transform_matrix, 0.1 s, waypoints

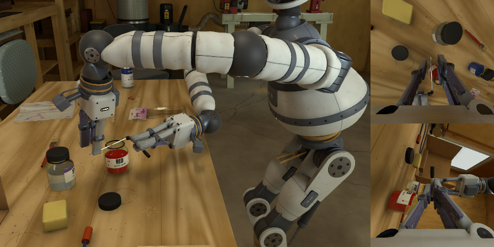R 488 258 845, 81 59 2, -18 21 96, 4. L 593 293 869, 18 -21 -96, 54 -80 28, 24. Camera 435 975 1209, -7 -91 -40, -100 7 0
right matrix: -0.558 -0.180 0.810 0.488 0.783 0.209 0.586 0.258 -0.275 0.961 0.024 0.845; gripper: 0.004
left matrix: 0.824 0.537 0.180 0.593 0.566 -0.796 -0.214 0.293 0.028 0.278 -0.960 0.869; gripper: 0.024

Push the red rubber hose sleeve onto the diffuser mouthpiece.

right matrix: -0.558 -0.176 0.811 0.488 0.784 0.208 0.585 0.258 -0.272 0.962 0.021 0.844; gripper: 0.000
left matrix: 0.824 0.538 0.180 0.589 0.566 -0.796 -0.214 0.302 0.028 0.278 -0.960 0.879
